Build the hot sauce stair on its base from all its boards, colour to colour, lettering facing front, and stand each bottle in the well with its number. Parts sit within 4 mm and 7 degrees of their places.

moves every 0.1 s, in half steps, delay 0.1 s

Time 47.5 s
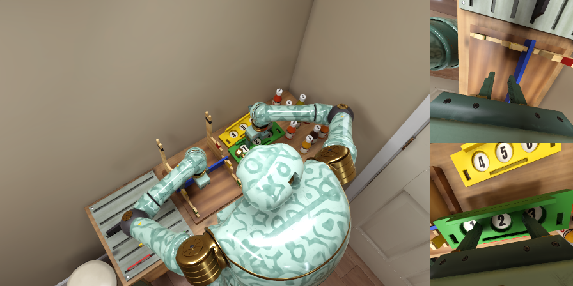C561 R541821435499600501582500557084e613762429 L479823379501600501443500582029e429773323

R457466415 L467520399
R452490406 L460526403
R449502402 L455530407
R450506404 L450532412498500501503
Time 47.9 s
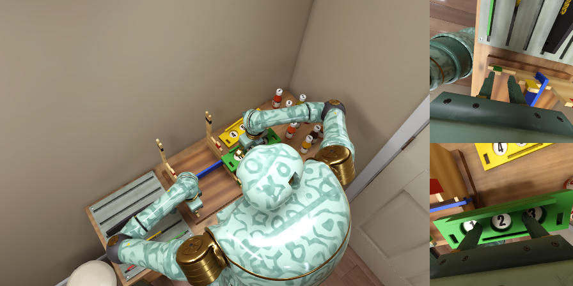C561 R532816416499600501582500557084e601764432 L472828358501600501443500582029e422773300

R448510407e419530494 L447532417
R446514407e415534485 L447532424
R442518413 L454528434
R436522421 L465522450
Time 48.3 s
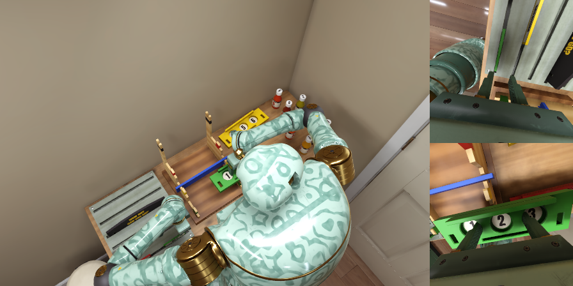C561 R520819396499600500582500557084e581770429 L460835340501600500443500583032e420767279

R430528431 L482512472
R428532444e421534456 L493504491
R435530456
R447524467
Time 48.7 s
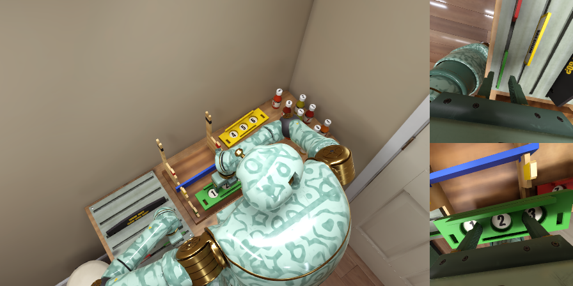C561 R505826381500600500582500557084e563777420 L456838335501600500444500583032e420765275

R470514484
R493504496
hold
hold
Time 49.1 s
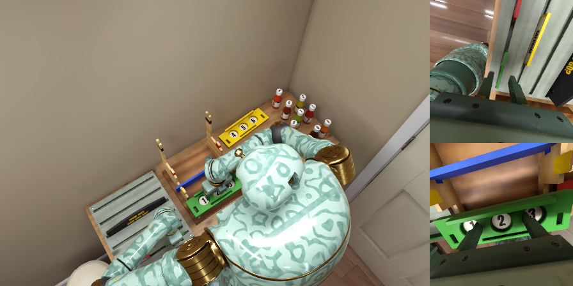C561 R499828378499600500582501557084e560778418 L456838335501600500444500583032e420765275

R500498500
hold
hold
hold
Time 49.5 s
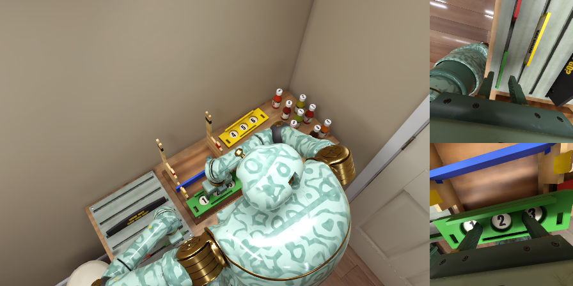C561 R499828378499600500582501557084e560778418 L456838335501600500443500582032e420765275

hold
R496500507
R492504515
R493506512
R495508506
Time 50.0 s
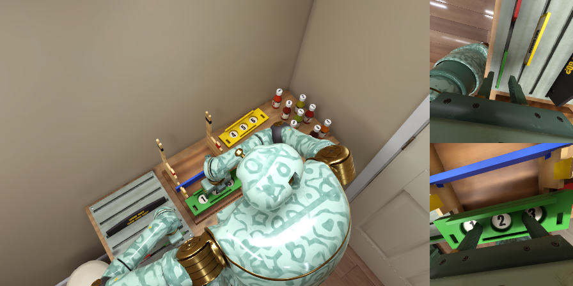C561 R498830380499600500582501557084e560778418 L456838335501600500443500582032e420765275

R499512502
R500518500
R502520499
R502520499
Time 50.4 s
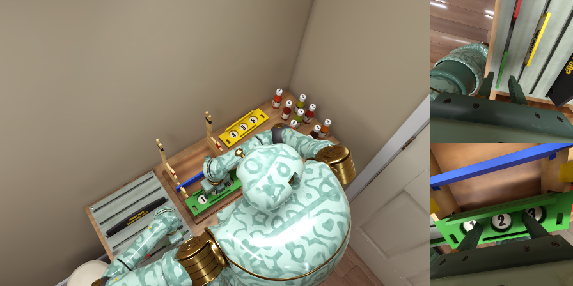C561 R498833381499600500582501557084e561780416 L456838335501600500443500583032e420765275

R502522499
R500520500
R500512500
hold
